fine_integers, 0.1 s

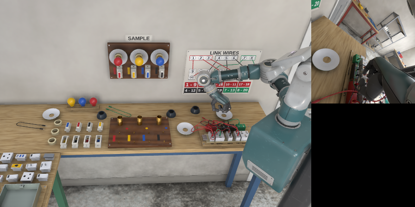R 450 -235 963, -18 12 -98, -82 -57 8, 5, tips 17 33 107, 18 61 108, 6 43 74, -10 40 66, -21 39 59. Base. Camera -174 772 1916, 59 -51 -63, -63 -77 3
45036,-23464,96290,-27419,14457,3350,473,1735,3251,10656,1788,6117,10820,619,4331,7410,-987,3997,6577,-2147,3880,5939,0,0,0

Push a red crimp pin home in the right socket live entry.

46214,-23464,95928,-28577,12304,3594,490,1737,3243,10658,1787,6057,10786,587,4406,7451,-992,3988,6578,-2086,3897,5920,17,10,-1
